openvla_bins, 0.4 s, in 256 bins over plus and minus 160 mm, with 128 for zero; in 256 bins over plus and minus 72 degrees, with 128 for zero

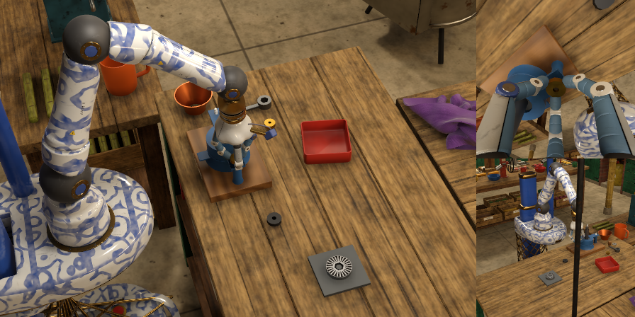R -5 -3 1874, 4 63 77, -77 52 -38, 23, tips 0 -20 146, 17 10 146, -17 10 145. Base. Camera 2295, -5 -67 -74

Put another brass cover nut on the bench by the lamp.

128 128 128 125 80 69 15 128 129 127 126 127 127 130 128 127 128 128 128
